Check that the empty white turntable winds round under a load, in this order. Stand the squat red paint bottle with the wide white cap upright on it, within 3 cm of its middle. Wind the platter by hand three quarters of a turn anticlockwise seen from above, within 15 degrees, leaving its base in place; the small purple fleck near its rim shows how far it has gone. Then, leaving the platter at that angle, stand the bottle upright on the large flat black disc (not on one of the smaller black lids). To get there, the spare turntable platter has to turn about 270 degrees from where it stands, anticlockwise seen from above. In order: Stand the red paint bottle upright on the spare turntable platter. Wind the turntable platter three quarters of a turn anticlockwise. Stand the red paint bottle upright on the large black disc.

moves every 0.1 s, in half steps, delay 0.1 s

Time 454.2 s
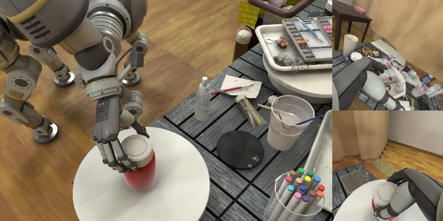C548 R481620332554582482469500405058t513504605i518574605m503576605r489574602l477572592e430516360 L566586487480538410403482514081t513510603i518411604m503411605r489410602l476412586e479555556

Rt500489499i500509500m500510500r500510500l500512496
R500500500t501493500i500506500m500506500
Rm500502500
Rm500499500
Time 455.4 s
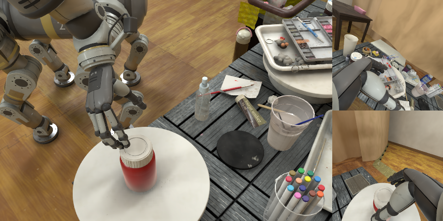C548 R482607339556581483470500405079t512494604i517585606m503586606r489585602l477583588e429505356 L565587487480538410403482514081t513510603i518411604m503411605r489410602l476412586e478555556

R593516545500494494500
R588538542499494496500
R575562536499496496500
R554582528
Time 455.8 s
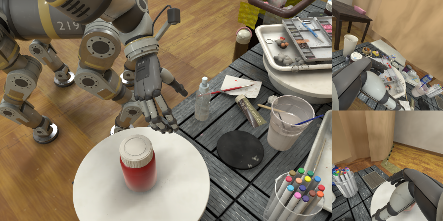C548 R500609348559579484474500403079t512494604i517585606m503586606r489585602l477583588e434520359 L566586487480538410403482514081t513510603i518411604m503411605r489410602l476412586e479555556

R536594519501498498500
R523596513500498500500
R512586508
R503568503
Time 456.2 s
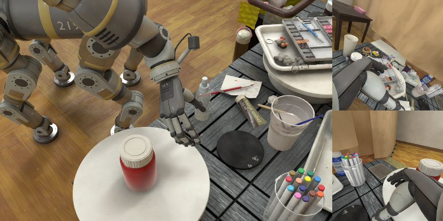C548 R512630353561578485476500403079t512494604i517585606m503586606r489585602l477583588e441538371 L566586487480538410403482514081t513510603i518411604m503411605r489410602l476412586e479555556

R500548500e526526520
R500532500
R500518500
hold
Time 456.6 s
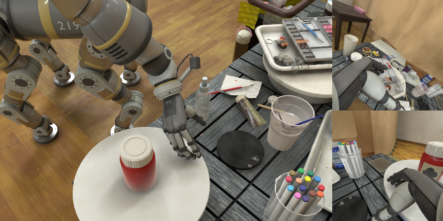C548 R512642354561578485476500403079t512494604i517585606m503586606r489585602l477583588e447545377 L566586487480538410403482514081t513510603i518411604m503411605r489410602l476412586e479555556

hold
hold
R493504510
R485504523502498499500r497498501
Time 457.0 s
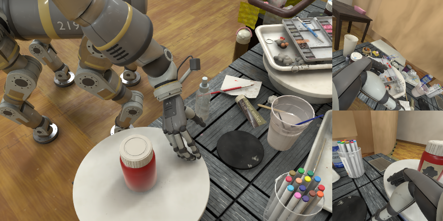C548 R512642354561578484476499403079t512494604i517585606m503586606r491587601l477583588e447546377 L565586487480538410403482514081t513510603i518411604m503411605r489410602l476412586e479555556

R471504535502492501500
R458504544502488501500
R442504550502480501500r496499501
R427504552504474501500
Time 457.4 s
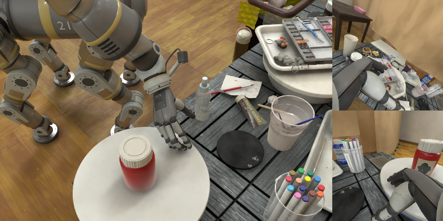C548 R506642362561578488483499402079t512494604i517585606m503585606r492585602l477583588e443545379 L565586487480538410403482514081t513510603i518411604m503411605r489410602l476412586e479555556

R415504542504474501500r495500501
R406504531504478501500e463470490
R402504516504486501500r494500501e469474491
R401504499e470476498
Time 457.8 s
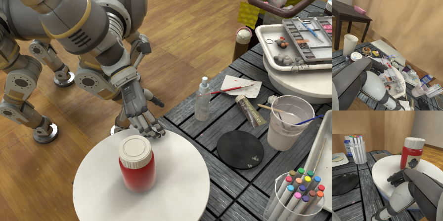C548 R487642371561579499500499400079t512494604i517585606m503585606r492584602l477583588e434539378 L565586487480538410403482514081t513510603i518411604m503411605r489410602l476412586e479555556

R404504479r494501500e476480497
R409506463r493502500e483482495
R421506448e493486490
R435506442r493501500
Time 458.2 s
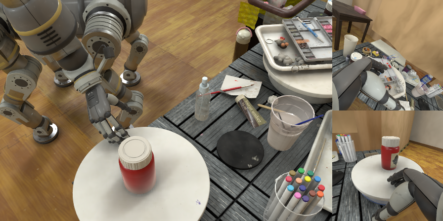C548 R467642365561579500501498400079t513494604i517585606m503585606r490586602l477583588e429535377 L566586487480538410403482514081t513510603i518411604m503411605r489410602l476412586e479555556

R454506443
R468506451504500499500
R481504463r495495502
R488500476r495494502
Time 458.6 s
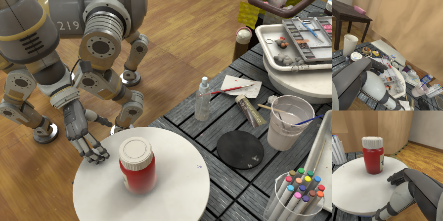C548 R459642355561579500502498400079t513494604i517585606m503585606r489590601l477583588e429533375 L566586487480538410403482514081t513510603i518411604m503411605r489410602l476412586e479555556

R495484490r495493502
R505464504r495493502
R535460524r499497500
R560468544r502500500l500502499e499480481
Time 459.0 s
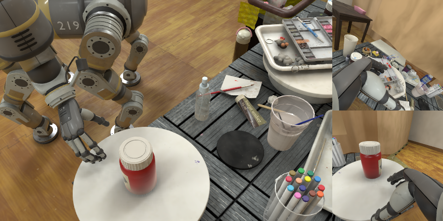C548 R458638352561579501502500400079t512494604i517585606m503585606r485585603l476583589e428529372 L566586487480538410403482514081t513510603i518411604m503411605r489410602l476412586e479555556

R578482554
R588492554r502501500
R597496540r503501499
R603498519
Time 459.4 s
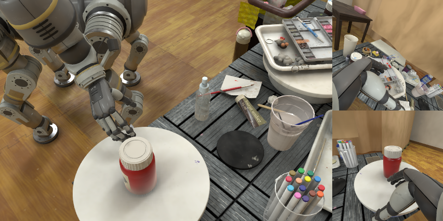C548 R477634364561579501501500400079t512494604i517585606m503585606r487585603l476584588e428527370 L566586487480538410403482514081t513510603i518411604m503411605r489410602l476412586e479555556

R604502492e541524489
R599504472e549522483
R595508460e550520485
R583512457
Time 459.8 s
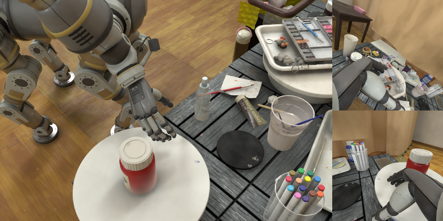C548 R499634361562579501501500400079t512494604i517585606m503585606r490586602l476584588e436533369 L566586487480538410403482514081t513510603i518411604m503411605r489410602l476412586e479555556

R554524470
R527536485
R509534496
R502524499
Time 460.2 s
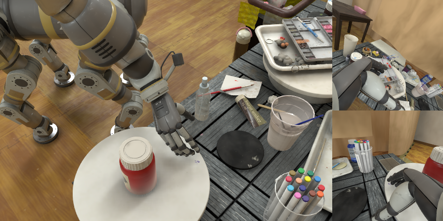C548 R509639356562579501501500400079t512494604i517585606m503585606r490586602l476584588e444538370 L566586487480538410403482514081t513510603i518411604m503411605r489410602l476412586e479555556

R500514500
Rr499499501
hold
hold
R492504514r497496501
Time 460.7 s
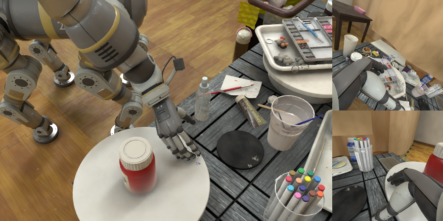C548 R509642356561579500502499400079t512494604i517585606m503585606r492588601l476584588e446541372 L566586487480538410403482514081t513510603i518411604m503411605r489410602l476412586e479555556

R482504526
R468504541
R455504549r496496501
R435504552
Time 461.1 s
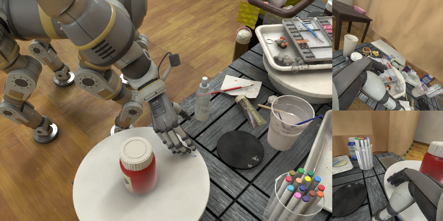C548 R506642360561579500502499400079t512494604i517585606m503585606r492586602l476584588e443541373 L566586487480538410403482514081t513510603i518411604m503411605r489410602l476412586e479555556

R417504549e460490516
R403504535r495499501e462484510
R397504518e462482508
R395504497r494501501e467480505
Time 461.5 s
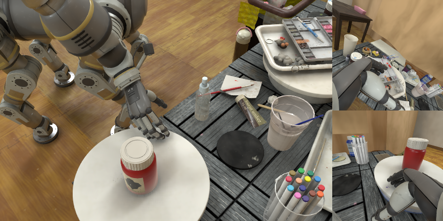C548 R490642370561579500502499400079t512494604i517585606m503585606r492583602l476584588e435539377 L565586487480538410403482514081t513510603i518411604m503411605r489410602l476412586e479555556

R398506479r494502501e475480499
R410506458
R422506446r494502500
R441506444r494502500
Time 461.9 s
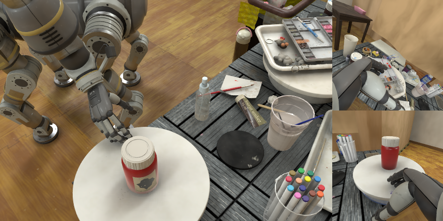C548 R468642366561579499501498400079t512494604i517585606m503585606r491584603l476584588e429534377 L565586487480538410403482514081t513510603i518411604m503411605r489410602l476412586e479555556

R459506449
R476506462
R486506475r495496501
R493504488r495494501
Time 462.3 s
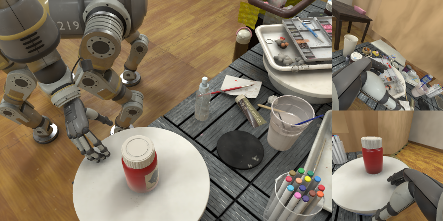C548 R459642355561579500502498400079t512494604i517585606m503585606r489590601l476584588e429533375 L566586487480538410403482514081t513510603i518411604m503411605r489410602l476412586e479555556

Rr495493502
Rr495493502
Rr495493502
R499502504t500498500i500502500m500502500r495495502l500502499
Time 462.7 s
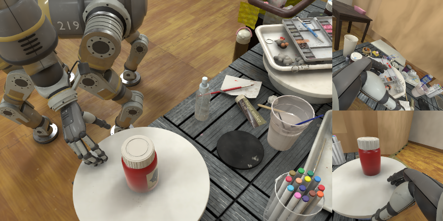C548 R458642353561579500502498400079t512494604i517585606m503585606r489588602l476584588e429533374 L566586487480538410403482514081t513510603i518411604m503411605r489410602l476412586e479555556

R499488504504502499500t500496499i500504499m500504500r495498502l500504498
R499470504504506499500r495500501
R503444497502512499500r498502500e486448463
R507428490500518500500r502503499
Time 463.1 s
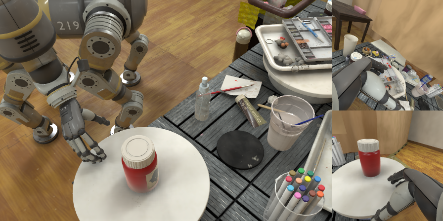C548 R458639354561579500500500400081t512491604i517588605m503589606r485587603l476587586e427529373 L566586487480538410403482514081t513510603i518411604m503411605r489410602l476412586e479555556

R517422476500522500500
R527420464501524498500r502502499
R534422456501526498500r503501499
R536426454501526498500e523440450
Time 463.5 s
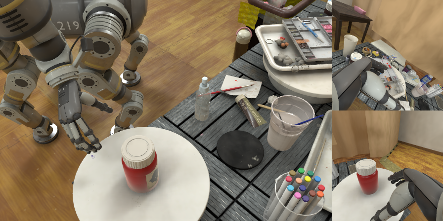C548 R461624350561579491486500401081t512490603i517589604m503589606r487589603l476588586e426515363 L566586487480538410403482514081t513510603i518411604m503411605r489410602l476412586e479555556

R535430456500524500500e532440453
R530436461498522499500e532446459
R523450469498518499500
R517466478501512498500
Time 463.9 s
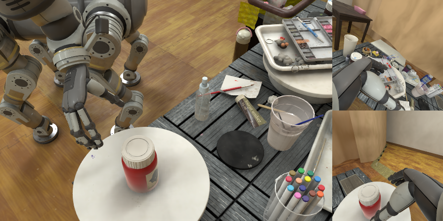C548 R468609340558579480468500405081t512490603i517589604m503589606r490590602l476588586e432502353 L566586487480538410403482514081t513510603i518411604m503411605r489410602l476412586e479555556

R510482488501506498500
hold
hold
hold
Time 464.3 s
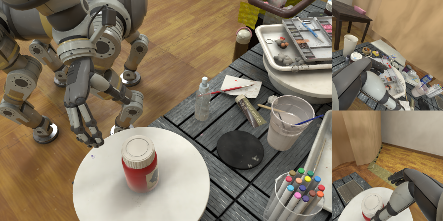C548 R471602336557578476461500408081t512490603i517589604m503589606r490590602l476588586e435497350 L566586487480538410403482514081t513510603i518411604m503411605r489410602l476412586e479555556

hold
R500500500
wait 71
R509516496
R521532491
R531548486
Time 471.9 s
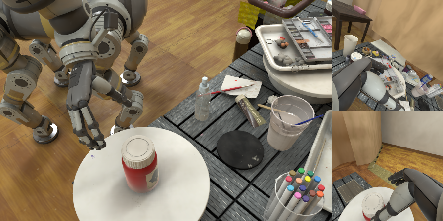C548 R472605335557578476461500408081t512490603i517589604m503589606r490590602l476588586e435499350 L566586487480538410403482514081t513510603i518411604m503411605r489410602l476412586e479555556

R535556485
R532554488
R526544491
R517534492
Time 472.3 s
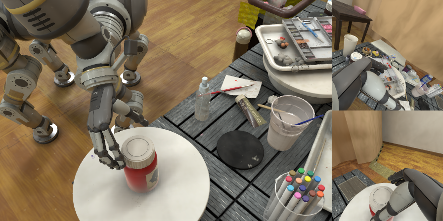C548 R479616332558578476461500408081t512490603i517589604m503589606r490590602l476588586e435511354 L566586487480538410403482514081t513510603i518411604m503411605r489410602l476412586e479555556

R512524495
R507514498
hold
hold
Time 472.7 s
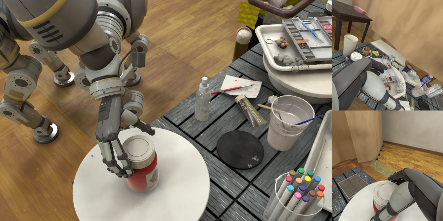C548 R482620331558578476461500408081t512490603i517589604m503589606r490590602l476588586e436516357 L566586487480538410403482514081t513510603i518411604m503411605r489410602l476412586e479555556

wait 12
Rt500506501i500496501m500498499r500497500l500499501
Rt500510501i500492501m500495499r500493500l500496502
Rt500512501i500490501m500492500r500491500l500494503
Rt500511500i500490500m500490500r500490500l500493504
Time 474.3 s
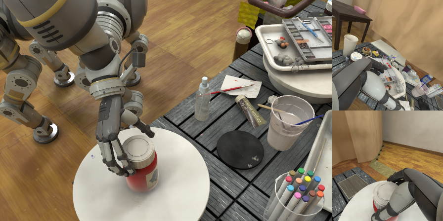C548 R482620331557578476461500408074t513497604i517582605m503586605r490585602l476585587e436516357 L566586487480538410403482514081t513510603i518411604m503411605r489410602l476412586e479555556

Rt500511500i500490500m500489500r500490500
Rt500505500i500489500m500489500r500489500l501494503
Rt500502500i500501500m500489500r500494500l501493502
Rt500511500i500498500m500499500l501493501
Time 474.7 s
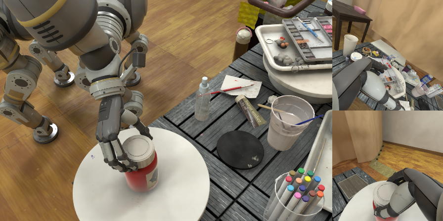C548 R482620331557578476461500408057t513504604i517573606m503575605r490572602l477578591e436516357 L566586487480538410403482514081t513510603i518411604m503411605r489410602l476412586e479555556

Rt501525498i500494500m501500500
Rt502536493i500485499m500496499r500497500l499500499
R500496500i500484499m500492499l499502499
R501478498500496500500t501531493i500482499m500490499
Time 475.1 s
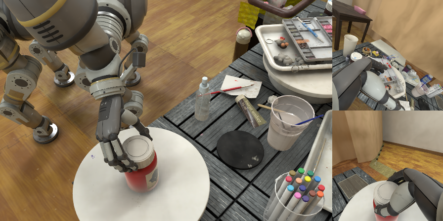C548 R482620331557578476461500408054t513509605i518574605m503577605r490574602l478569593e436516357 L566586487480538410403482514081t513510603i518411604m503411605r489410602l476412586e479555556

R510464503500490500500t501530493r500494500e512462474
R533462516500486500500
R558470529500484500500
R579480537500482500500
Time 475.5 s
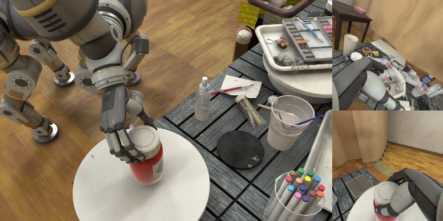C548 R487613334559578480468500405054t513509605i518574605m503577605r489574602l478569593e438511353 L566586487480538410403482514081t513510603i518411604m503411605r489410602l476412586e479555556

R588490542500480500500
R592494543500478500500
R592496543500478500500
R592496543500478500500
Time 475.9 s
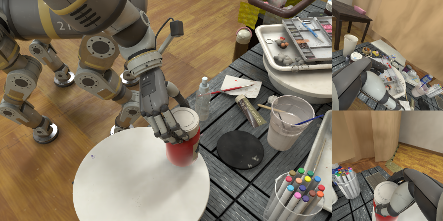C548 R506612343561578489483500401054t513509605i518574606m503577605r489574602l478569593e443514351 L566586487480538410403482514081t513510603i518411604m503411605r489410602l476412586e479555556

R589496544500478500500e535528502
R589496544500478500500e536530504
R590502542500478500500e535536510
R584524541500482500500e533552524
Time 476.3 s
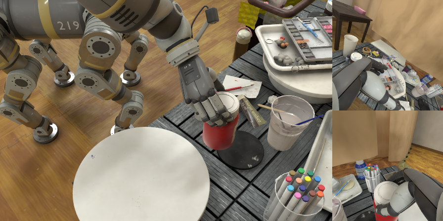C548 R526611353562578499499500400054t513509605i518574606m503577605r489574602l478570593e450520352 L566586487480538410403482514081t513510603i518411604m503411605r489410602l476412586e479555556

R574544534501486498500
R550562523501490498500
R527570514
R510560507
